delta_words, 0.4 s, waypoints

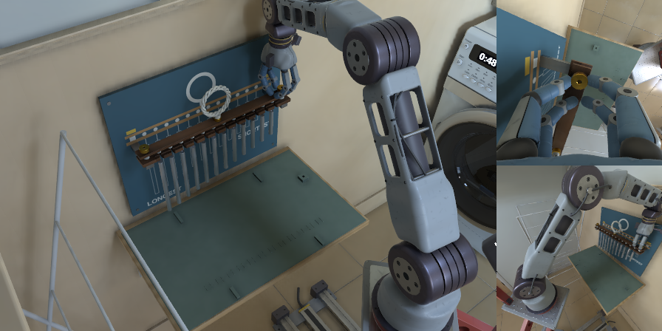R 76 810 1099, 0 100 1, 79 1 -61, 20, tips 18 -18 147, 18 19 147, -18 10 144, -18 -10 144. Base. Camera 1165, -1 71 70, 100 1 0

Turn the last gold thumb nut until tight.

R left 3 away 2 cw 13 close 15t500504499i500493498m500501500r500499500 B500500500
